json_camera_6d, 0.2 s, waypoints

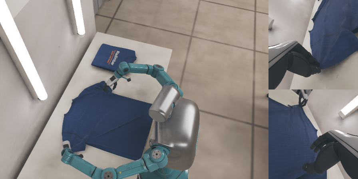R -187 2 1938, -18 62 77, -84 32 -45, 46, tips 15 16 124, 21 77 125, 4 78 125. L -466 416 1727, -24 50 83, 31 85 -43, 0, tips 15 -36 125, 21 -50 125, 5 -49 125. Base. Camera 1726, 4 -56 -83
{"right": {"position": [-0.187, 0.002, 1.938], "rotation": [0.518, 0.722, -0.459, -0.837, 0.316, -0.447], "gripper": 0.046, "thumb": [0.015, 0.016, 0.124], "index": [0.021, 0.077, 0.125], "middle": [0.004, 0.078, 0.125]}, "left": {"position": [-0.466, 0.416, 1.727], "rotation": [0.921, -0.152, 0.359, 0.306, 0.851, -0.426], "gripper": 0.000, "thumb": [0.015, -0.036, 0.125], "index": [0.021, -0.050, 0.125], "middle": [0.005, -0.049, 0.125]}, "base": [0.000, 0.000, 0.000]}

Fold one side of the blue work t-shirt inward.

{"right": {"position": [-0.171, 0.034, 1.918], "rotation": [0.511, 0.724, -0.464, -0.846, 0.326, -0.423], "gripper": 0.047, "thumb": [0.015, 0.016, 0.124], "index": [0.021, 0.078, 0.125], "middle": [0.004, 0.078, 0.125]}, "left": {"position": [-0.466, 0.417, 1.727], "rotation": [0.921, -0.152, 0.359, 0.306, 0.851, -0.426], "gripper": 0.000, "thumb": [0.020, -0.077, 0.103], "index": [0.018, -0.023, 0.111], "middle": [0.005, -0.038, 0.118]}, "base": [0.000, 0.000, 0.000]}
